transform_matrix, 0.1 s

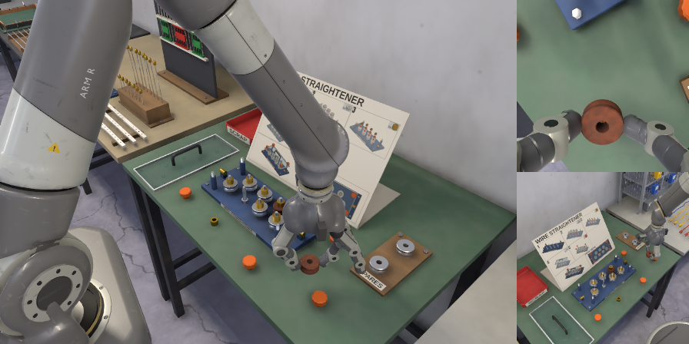R 498 23 88, 0 1 -100, 93 -37 -1, 34, tips 0 -30 176, 30 95 176, 0 27 178, -30 94 176. Base. Camera 161 -420 725, 37 71 -60, 88 -48 -4
matrix: 0.365 0.931 -0.005 0.498 0.931 -0.365 0.006 0.023 0.003 -0.006 -1.000 0.088; gripper: 0.034; thumb: 0.000 -0.030 0.176; index: 0.030 0.095 0.176; middle: 0.000 0.027 0.178; ring: -0.030 0.094 0.176
base: 0.000 0.000 0.000

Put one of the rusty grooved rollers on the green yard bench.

matrix: 0.447 0.894 0.000 0.498 0.894 -0.447 -0.004 -0.035 -0.003 0.002 -1.000 0.076; gripper: 0.020; thumb: 0.000 -0.019 0.173; index: 0.030 0.096 0.176; middle: 0.000 0.009 0.172
